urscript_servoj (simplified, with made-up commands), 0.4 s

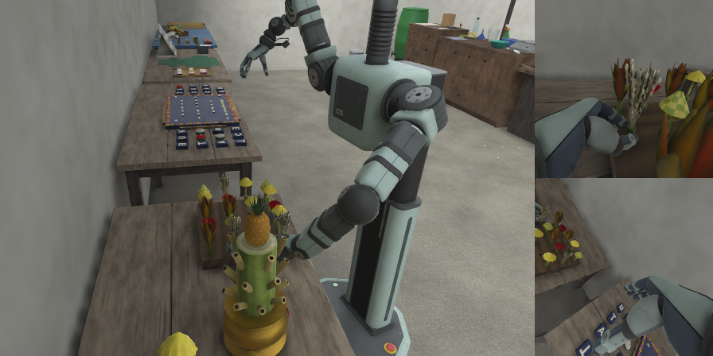R joints 168 23 -107 111 -73 -33 -55, 182 -547 1159, 0 0 -100, 100 0 0, 81, tips 13 -10 103, 18 89 104, 3 90 105, -11 90 102. L joints 59 22 51 74 -29 7 -36, 471 -35 766, -10 -81 -57, -99 12 0, 2, tips 13 -29 104, 13 -50 105, 5 -37 60, -8 -34 53. Torso joints 797. Base. Camera 803 849 1513, -39 -79 -47, -90 43 3
right: servoj([2.9295, 0.4072, -1.8620, 1.9384, -1.2739, -0.5821, -0.9615])
right: rq_move(0)
right: set_thumb([0.013, -0.010, 0.103])
right: set_index([0.018, 0.089, 0.104])
right: set_middle([0.003, 0.090, 0.105])
right: set_ring([-0.011, 0.090, 0.102])
left: servoj([1.0382, 0.3784, 0.8905, 1.2887, -0.5091, 0.1258, -0.6358])
left: rq_move(249)
left: set_thumb([0.013, -0.029, 0.104])
left: set_index([0.013, -0.050, 0.105])
left: set_middle([0.005, -0.037, 0.060])
left: set_ring([-0.008, -0.034, 0.053])
set_torso([0.797])
set_base([0.000, 0.000, 0.0000])

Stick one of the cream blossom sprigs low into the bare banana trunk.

right: servoj([2.9302, 0.4065, -1.8629, 1.9384, -1.2745, -0.5830, -0.9614])
left: servoj([1.1808, 0.4775, 0.9100, 1.5367, -0.4134, 0.2340, -0.6329])
left: rq_move(255)
left: set_thumb([0.014, -0.037, 0.101])
left: set_index([0.014, -0.043, 0.102])
left: set_middle([0.005, -0.037, 0.055])
left: set_ring([-0.008, -0.034, 0.050])
set_base([0.000, 0.000, -0.0001])
